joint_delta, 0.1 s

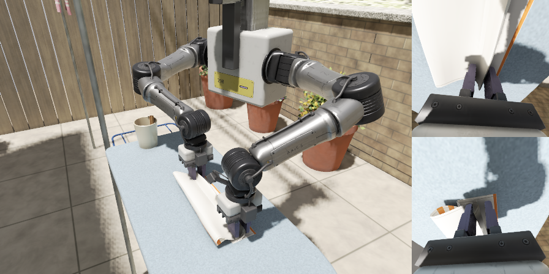R joints 87 -10 -100 74 90 -80 12, 466 177 902, 0 1 -100, -95 31 0, 20. L joints 103 57 -122 88 98 -69 100, 550 418 902, 0 0 -100, -95 31 0, 20. Torso joints 294. Base. Camera 974 744 1444, -61 -63 -48, -71 71 -2

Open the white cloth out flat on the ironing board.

R500500500500500500500486 L500500500500500500500486 B500500500
